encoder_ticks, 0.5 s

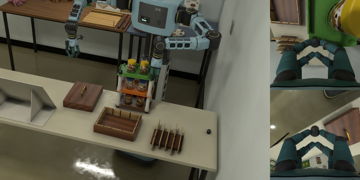R joints 83 91 -106 107 83 -68 -55, 373 -453 222, 0 0 -100, 30 95 0, 19, tips 19 -18 131, 19 18 131, -19 7 127, -19 -7 127. L joints 80 51 -90 115 -99 85 -102, 419 167 286, 0 0 -100, -97 -24 0, 18, tips 19 18 131, 19 -17 131, -19 -6 127, -19 6 127. Torso joints 861. Base. Camera 1929 626 1247, -77 -29 -56, -41 91 9
2991,3079,847,3267,2991,1270,1425,19,19,-18,131,19,18,131,-19,7,127,-19,-7,127,2958,2628,1022,3359,922,3018,891,18,19,18,131,19,-17,131,-19,-6,127,-19,6,127,861,0,0,2048

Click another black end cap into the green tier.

2997,3079,857,3298,2986,1250,1497,5,19,-9,128,19,4,126,-19,5,126,-19,-5,126,2950,2625,1016,3355,913,3009,890,3,19,10,128,18,-5,127,-19,-4,126,-19,3,126,861,0,0,2048
